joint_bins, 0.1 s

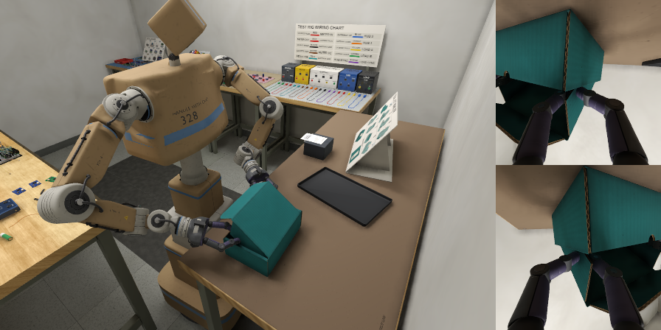R joints 43 65 -115 114 55 -12 -31, 413 -283 94, 88 39 -26, -37 92 12, 0, tips 0 -6 144, 0 8 148. L joints 67 -4 -147 90 67 -61 -14, 426 -61 91, 81 -53 -25, 52 85 -12, 0, tips 0 3 144, 0 -9 147. Torso joints 570. Base. Camera 733 -724 719, -43 71 -55, 87 49 -5

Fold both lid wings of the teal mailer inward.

128 128 128 128 128 128 128 4 128 127 128 128 129 128 128 128 128 128 128 128 128 0 128 128 128 128 128 128 128 128 128 128
